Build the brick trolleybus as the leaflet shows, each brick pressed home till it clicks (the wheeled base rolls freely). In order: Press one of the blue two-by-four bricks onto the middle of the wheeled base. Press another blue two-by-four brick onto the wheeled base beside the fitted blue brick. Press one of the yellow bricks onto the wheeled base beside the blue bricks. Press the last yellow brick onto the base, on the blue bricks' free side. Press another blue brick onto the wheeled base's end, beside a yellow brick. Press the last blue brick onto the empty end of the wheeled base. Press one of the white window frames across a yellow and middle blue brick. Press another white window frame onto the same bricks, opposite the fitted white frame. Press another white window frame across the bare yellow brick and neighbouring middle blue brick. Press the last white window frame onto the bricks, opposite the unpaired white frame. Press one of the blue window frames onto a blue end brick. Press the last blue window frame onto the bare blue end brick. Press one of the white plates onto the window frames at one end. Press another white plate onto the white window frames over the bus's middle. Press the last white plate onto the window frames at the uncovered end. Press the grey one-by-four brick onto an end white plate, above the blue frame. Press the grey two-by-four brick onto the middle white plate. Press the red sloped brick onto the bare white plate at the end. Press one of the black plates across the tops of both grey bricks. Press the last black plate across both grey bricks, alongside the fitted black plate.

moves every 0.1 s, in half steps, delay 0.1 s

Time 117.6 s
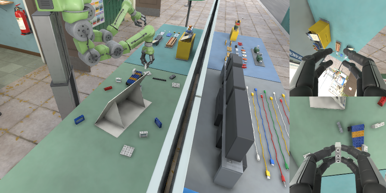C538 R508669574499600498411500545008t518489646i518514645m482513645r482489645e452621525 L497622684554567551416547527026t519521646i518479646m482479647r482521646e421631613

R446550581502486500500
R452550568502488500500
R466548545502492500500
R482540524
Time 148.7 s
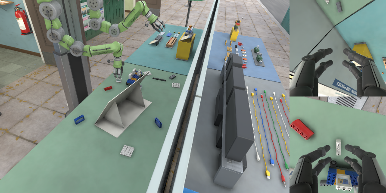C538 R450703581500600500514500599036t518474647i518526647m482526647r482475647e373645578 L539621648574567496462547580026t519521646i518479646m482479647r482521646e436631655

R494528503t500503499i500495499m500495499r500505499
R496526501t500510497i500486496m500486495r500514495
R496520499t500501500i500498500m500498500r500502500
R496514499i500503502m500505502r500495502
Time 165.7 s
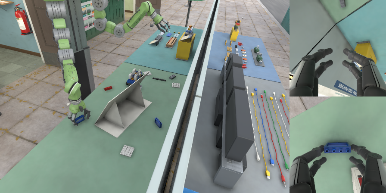C538 R403713454500600500566499575061t518462647i518539647m482538647r482462647e373636524 L550622647574567496461547579026t519521646i518479646m482479647r482521646e446631653

Ri500501500m500488500r500512500
Rt500514497i500480496m500484496r500516496
Rt500529492i500460488m500469487r500530487
R498496500t500540485i500448477m500460477r500539477
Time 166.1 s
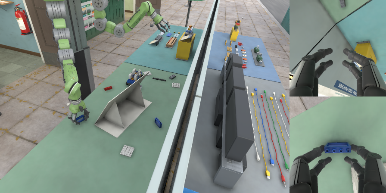C538 R403713454500600500566499575058t518463647i518538646m482519645r482481645e373636524 L550622647574567496461547579026t519521646i518479646m482479647r482521646e446631653

R498490500i500448477m500471483r500528483
R500480502t500540485i500445475m500480489r500521489
R498460502
R498442502
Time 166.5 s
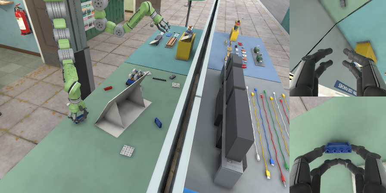C538 R403711454500600500566499575056t518465646i518538646m482505638r482495638e373636524 L550622647574567496461547579026t519521646i518479646m482479647r482521646e446631653

R498440502
R498450502
R498470502i500445475m500479487r500520487
hold
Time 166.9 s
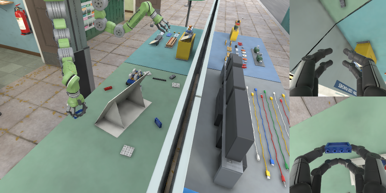C538 R403699454501600500566500575056t518465646i518538646m482505639r482495639e372634525 L550622647574567496461547579026t519521646i518479646m482479647r482521646e446631653

R500498500
hold
R501498506500502500500 L496502501502502502500t500498500i500502500m500503500r500498500
R515494528500508500500 L487518494513512506500t500496500i500504500m500505500r500495500
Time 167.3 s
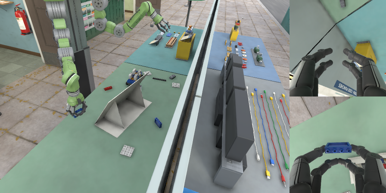C538 R403698454500600500566499575056t518465646i518538646m482505639r482495639e373634525 L550622647574567496461547579026t519521646i518479646m482479647r482521646e446631653

R535490555500516500500 L477536484526524509500i500504500
R550488582500524500500 L465554476537538515500i500504499m500505498r500496499
R561484598500530500500 L456568472544548520500t500489496i500516494m500517493r500484494
R567484606500534500500 L452572470544554520500t500498499i500503499m500503499r500497499
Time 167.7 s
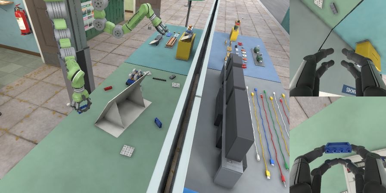C538 R410696465501600500574500568056t518465646i518538646m482505639r482495639e374637533 L545629643568573497474529592019t519517646i518483646m482484646r482516646e444633651

R569484605500534500500 L451570468544556520500t500493497i500510496m500510496r500489496
R569484605502532500500 L449568467543558520500t500505502i500493503m500491503r500508503
R569484605502532500500 L449566465539560523500m500492503
R569486605502534500500 L447566465537562524500r500508503
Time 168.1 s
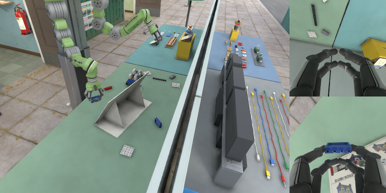C538 R425693487500600499588500547056t518465646i518538646m482505639r482495639e375641546 L535645636555583497513495599004t519511644i518491643m482492643r482508643e438637650

R569486605502534500500 L447562467535562522500
R567484606502532500500 L445560468530562521500t500500501i500499501
R567484606502532500500 L443558468526564521500
R567484606502534498500 L443556466524566522500
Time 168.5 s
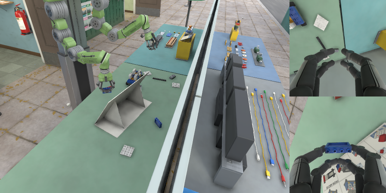C538 R440690510500600499597500524056t518465646i518538646m482505639r482495639e379643554 L523659629540592498558477578016t519516646i518484646m482484646r482516646e433640648

R567484606502534498500 L443552466522568522500
R569484605502532500500 L441552466521568523500
R569484605502532500500 L441552468517568523500
R568482603502532498500 L443548468513568524500
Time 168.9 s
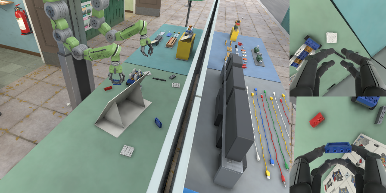C538 R455687533500600499600500499056t518465646i518538646m482505639r482495639e385643561 L510671621523597499591479535016t519516647i518484647m482484646r482516646e429642647

R566484604502532498500 L443546468510568522500
R560490594502530498500e548480528 L446546472506562521500e495518495
R554498583502526498500e542478527 L452548474503554518500e495520495
R538512560502520498500 L468544482502538512500
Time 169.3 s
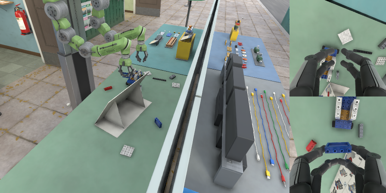C538 R471684557500600499596500473056t518465646i518538646m482505639r482495639e398639568 L496684614505600500598495481016t519516647i518484647m482484646r482516646e427645646

R523522536502512498500 L480538490501522508500
R509516515 L491520496
R500504502 L495506497
R496500499500500500500
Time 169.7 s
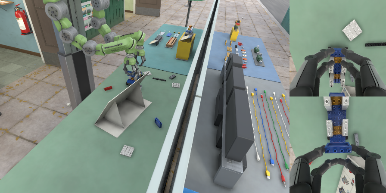C538 R476687564500600500594500466056t518465646i518538646m482505639r482495639e400639570 L493690612500600500594500466016t519516647i518484647m482484646r482516646e426646646

R496498499500500500500
hold
hold
L498498500
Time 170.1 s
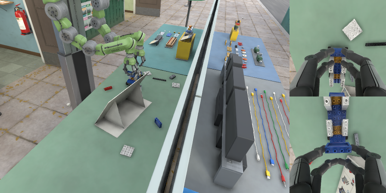C538 R476687564500600500594500466056t518465646i518538646m482505639r482495639e400639570 L493690612500600500594500467016t519516647i518484647m482484646r482516646e426647646

hold
R496500499
R495500497
hold
hold
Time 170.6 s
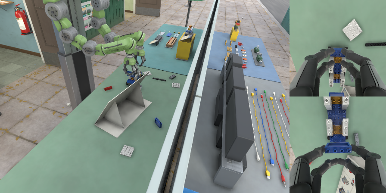C538 R476687563500600500594500466056t518465646i518538646m482505639r482495639e400639570 L493690612500600500594500467016t519516647i518484647m482484646r482516646e426647646

hold
R496504503 L498508500
R496510503 L498518500
R496522503 L498520498
R498534500 L498520498500502500500
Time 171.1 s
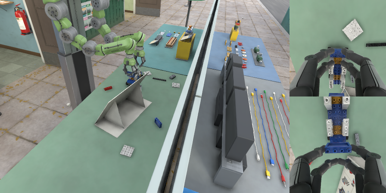C538 R475689564500600500594500466056t518465646i518538646m482505639r482495639e399640570 L493692612500600500594500467016t519516647i518484647m482484646r482516646e426647646

R498538500 L498520498
R498536498 L498522500
R496524501 L498520500
R496512501 L498520500
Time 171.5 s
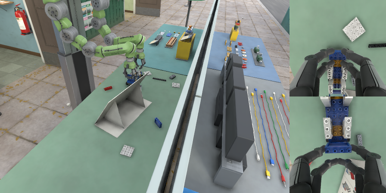C538 R476697564500600500594500466056t518465646i518538646m482505639r482495639e399642570 L493697612499600500594501466016t519516647i518484647m482484646r482516646e426649646

R496506501 L496520499
R498504498 L496520499
R496502501 L498514498
L498510500
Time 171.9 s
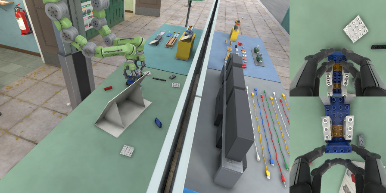C538 R475699564500600500594500466056t518465646i518538646m482505639r482495639e398643570 L493703612499600500594501466016t519516647i518484647m482484646r482516646e425651646

R498500500 L498508500
R502502498 L498508500
R500506498
R498508498
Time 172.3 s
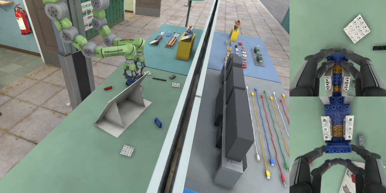C538 R475699564500600500594500466056t518465646i518538646m482505639r482495639e399642570 L493704612500600500594500466016t519516647i518484647m482484646r482515646e425651646

R496512499
R496516499
R496518499 Lr500501501
R498516498
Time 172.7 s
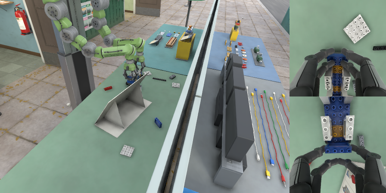C538 R475700564501600500594499466056t518465646i518538646m482505639r482495639e398643570 L493704612500600500594500466016t519516647i518484647m482485646r482515646e425651646

Lm500498501
R496514499
R496506499 L500502498500502500500
R498500498
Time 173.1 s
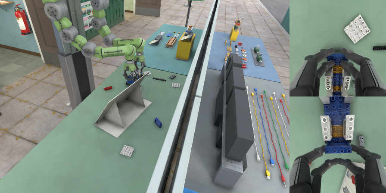C538 R475700564501600501594499466056t518465646i518538646m482505639r482495639e398643570 L493704612500600500594500466016t519516647i518484647m482485646r482515647e425651646

R498498500 Lm500498501
Lm500498501r500503501
hold
L496502501
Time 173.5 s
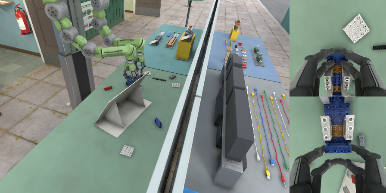C538 R475700564501600500594500466056t518465646i518538646m482505639r482495639e398643570 L493704612500600500594500465016t519516647i518484647m482484646r482514646e425651646

Lr500504501
hold
Rt500531490i500456485m500484491r500516491
Rt500511498i500484498m500494497r500506497 Lr500504501
Rt500499500i500500501m500501500r500499500 Lm500497501
Rt500499500i500501500
Rt500499500i500501500m500501500r500499500 Lr500504501
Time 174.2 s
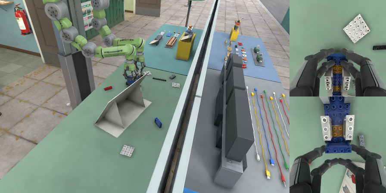C538 R475700564501600500594499466059t518464646i518539647m482507640r482494640e398643570 L493704612500600500594500465016t519516647i518484647m482485646r482515646e425651646

Rt500498500i500501500m500501500r500498500 Lm500496502
Rt500495500i500504500m500508502r500492502
Rt500489500i500511499m500524505r500476505
Rt500489500i500512500m500532506r500467506 Lr500504502
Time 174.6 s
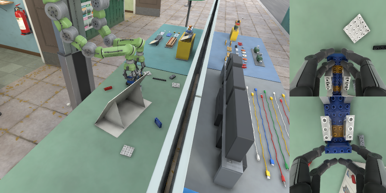C538 R475700564500600500594500466065t518461646i518542647m482509640r482491640e398643570 L493704612500600500594500465016t519516647i518484647m482485647r482516646e425651646

Rt501494500i500507500m500527504r500472504
Rt501500500i500501500m500517502r500483502
Rt500503500i500497500 Lm500495501
R498494498t500503500i500496500m500504500r500496500 L498498500r500505501
